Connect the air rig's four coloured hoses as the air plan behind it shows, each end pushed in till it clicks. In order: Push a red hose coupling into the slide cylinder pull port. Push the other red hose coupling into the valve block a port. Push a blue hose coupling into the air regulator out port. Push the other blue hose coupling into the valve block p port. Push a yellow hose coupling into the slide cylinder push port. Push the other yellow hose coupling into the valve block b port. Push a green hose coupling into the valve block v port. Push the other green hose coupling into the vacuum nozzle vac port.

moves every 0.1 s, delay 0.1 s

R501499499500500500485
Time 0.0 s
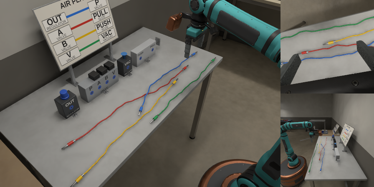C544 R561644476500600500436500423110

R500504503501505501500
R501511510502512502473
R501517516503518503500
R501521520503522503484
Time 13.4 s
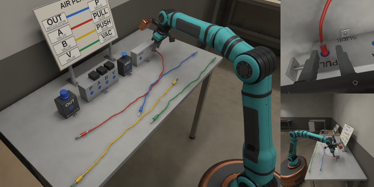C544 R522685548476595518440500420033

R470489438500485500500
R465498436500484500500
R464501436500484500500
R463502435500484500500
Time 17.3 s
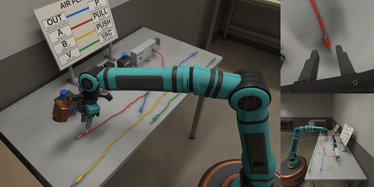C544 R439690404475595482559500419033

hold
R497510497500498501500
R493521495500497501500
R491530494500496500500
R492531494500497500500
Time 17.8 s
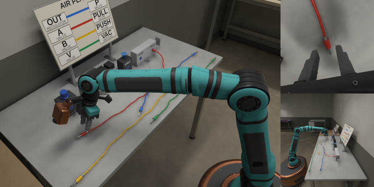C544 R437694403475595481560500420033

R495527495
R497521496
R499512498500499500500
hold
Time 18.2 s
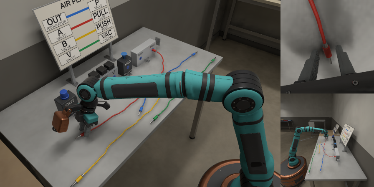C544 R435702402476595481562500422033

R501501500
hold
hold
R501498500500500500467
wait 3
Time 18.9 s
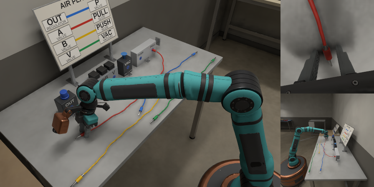C544 R435703402476595481563500422033

hold
hold
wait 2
R502492502500502501500
R503480504500505501500
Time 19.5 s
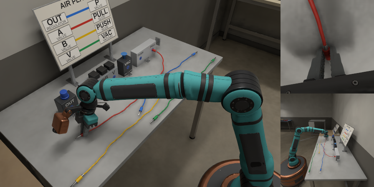C544 R435703402476595481563500422012

R505468508500511501500
R507461511500517500500
R509462516500521500500
R511465521500524500500
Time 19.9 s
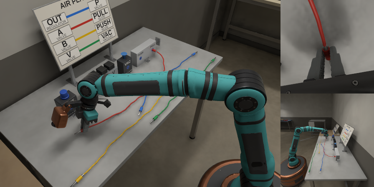C544 R436696403474595483555500416012

R515471527501525500500
R518477531501525500500
R520484535501525500500
R521490536500525500500
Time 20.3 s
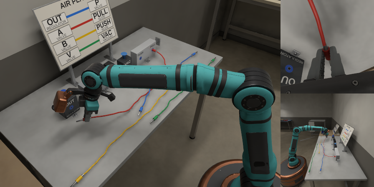C544 R440687411471595490531500405012

R521493537500525500500
R522496537500526500500
R522497537501526500500
R522497537501525500500
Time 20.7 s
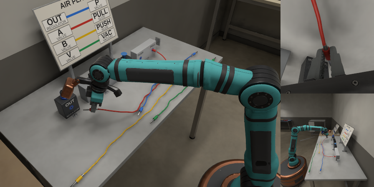C544 R446684423469595498504499400012

R522498538501525500500
R521498538501525500500
R520500538501525500500
R519502539501525500500
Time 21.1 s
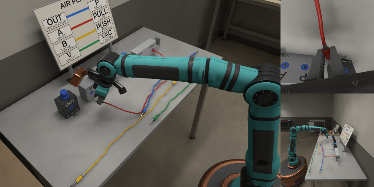C544 R452684434470595507476500403012

R516506539500525500500
R512511538500525500500
R506516536500522500500
R500520531501517500500
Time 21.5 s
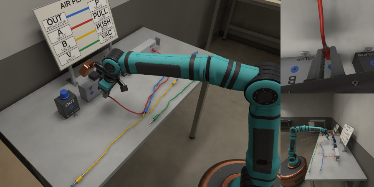C544 R457686447473595515450499413012

R497518524501511500500
hold
R500504506
R501500502500501500500
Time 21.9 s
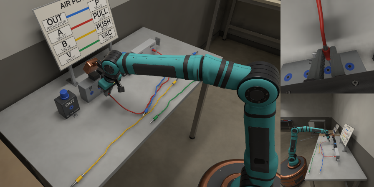C544 R457692455476595519437500422012

hold
hold
hold
hold
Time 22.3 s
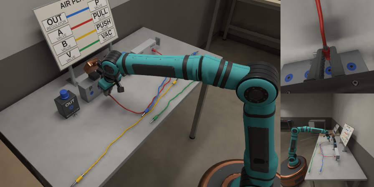C544 R457693456476595519436500423012

R501499503
R502499506
R501499509
R500499509
R498499508
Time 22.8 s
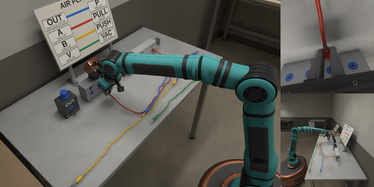C544 R457693457476595519436500423012

R496499508
R494498508
R493498508
R492498508
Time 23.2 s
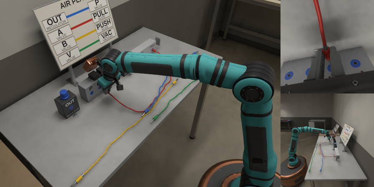C544 R455693460476595519436500423012

R491498508
R491499508
R491499508
R491498508
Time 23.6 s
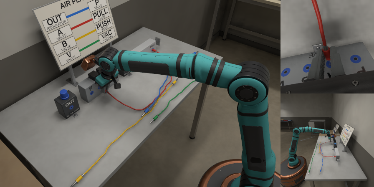C544 R452693462476595519436500423012

R489499510
R489499509
R489499510
R490499509
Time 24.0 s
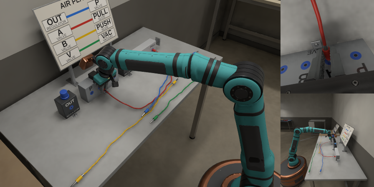C544 R450693464478596518436500423013

hold
hold
hold
R499498501
R502498499
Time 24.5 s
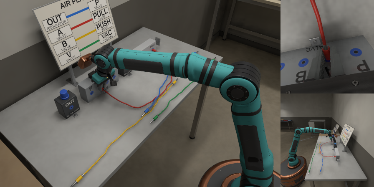C544 R448693465478596518436500423012

hold
hold
R502498499
hold
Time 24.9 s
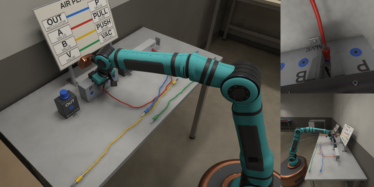C544 R448693465477595519436500423012

hold
hold
R502498499500500500521
hold
hold
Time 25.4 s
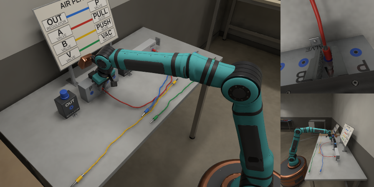C544 R448693465476595519436500423029

hold
hold
hold
R506487497500499500500
R511475493500497500500
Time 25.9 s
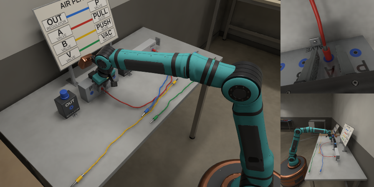C544 R449693465476595519437500423033

R518470490500491500500
R522472488500484500500
R525480488500479500500
R528486487500477500500
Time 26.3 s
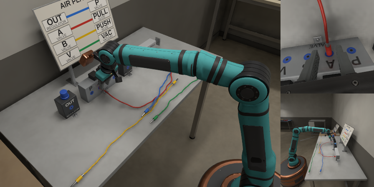C544 R454685462475595517445500416033

R530492487500476500500
R532495487500476500500
R532499487499476500500
R532502486499476500500
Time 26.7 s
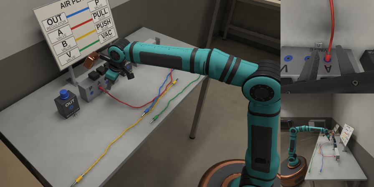C544 R463682458471595510469501405033

R532503487499476500500
R532503487500476500500
R532503487500476500500
R532503487500475500500
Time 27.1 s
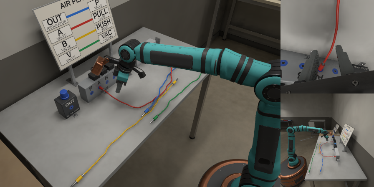C544 R474684453470595501498501400033

R532504487499475500500
R532504487499476500500
R531504487499476500500
R531504487499476500500
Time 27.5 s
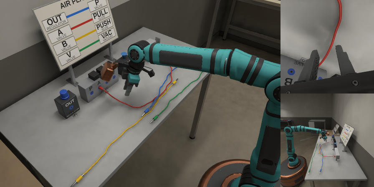C544 R483685449470595493525500403033

R532504487500476500500
R532504487500476500500
R532503487500476500500
R532504487499476500500
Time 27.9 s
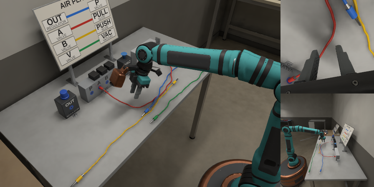C544 R493687445473595485550501413033

R532504487499476500500
R532504487500476500500
R531504487500476499500
R529503488500478499500
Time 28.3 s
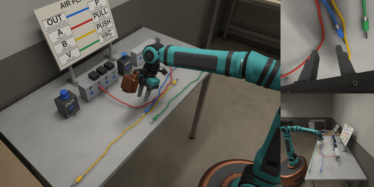C544 R502688442477595479569501427033

R522502491500484499500
hold
hold
R502499499499499500500
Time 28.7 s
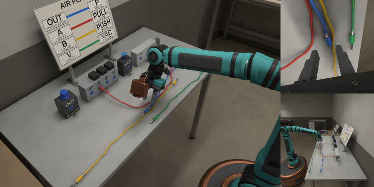C544 R508689439481595476580500440033

hold
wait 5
R500499499
hold
hold
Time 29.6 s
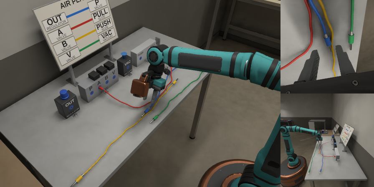C544 R508689439482595475580500440033

hold
R499510496501499500488
R497520494501498500500
R496527492500497500500
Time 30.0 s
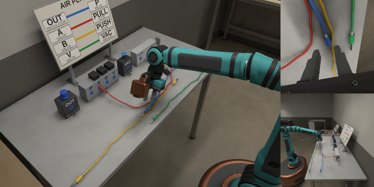C544 R508691438482595475581500441021

R496528493
R497524494
R498518496500499500500
R498510498
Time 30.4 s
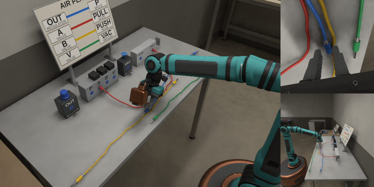C544 R506700436482595474582500443021

R497505501
R494501504
R492500506
R493503505
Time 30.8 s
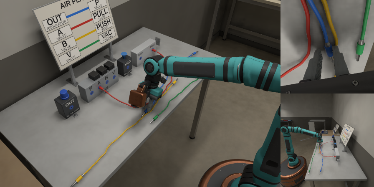C544 R504702437483595475582500443021

R496505503
R499505501
hold
hold
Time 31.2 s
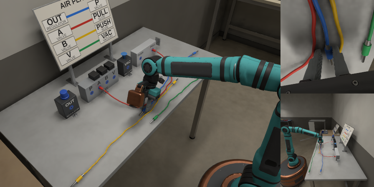C544 R503703438483595474582500443021

hold
hold
R501499499500500500479
hold
hold
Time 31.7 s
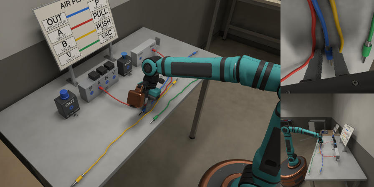C544 R503704438483595474582500443013

hold
R499492499500502500500
R496479499500505500500
R492467498500511501500
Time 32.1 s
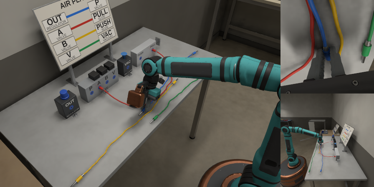C544 R503703438483595475582500442013

R488460496500517501500
R482461494500522501500
R475465492500524501500
R468472490500525501500
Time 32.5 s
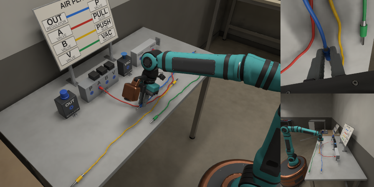C544 R500693437479595478572500431013

R463479489500525501500
R460486487500525501500
R458492487500525501500
R458495487500525502500
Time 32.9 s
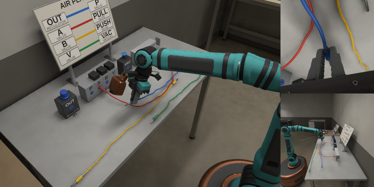C544 R487685433473595485547500412013

R457497487500525502500
R458497487500525502500
R457498486500525501500
R458498486500526501500
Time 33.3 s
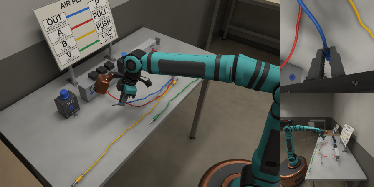C544 R475685430469595492525500403013

R458498487500526501500
R457498487500525502500
R457497487500525502500
R457498487501525501500
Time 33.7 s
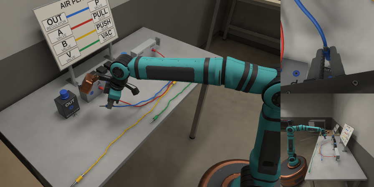C544 R461684426467595501497500400013

R458498487501525501500
R458501488501526501500
R458503489500526501500
R458506491500526501500
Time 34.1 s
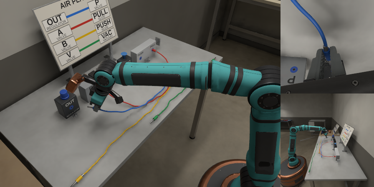C544 R446684421469594512466500406013

R459511494501525501500
R462516497501522501500
R467520501501517501500
R476518502500511501500
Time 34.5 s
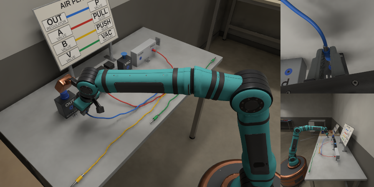C544 R434688419472594519444500417013

R486511502
R495504501
hold
hold
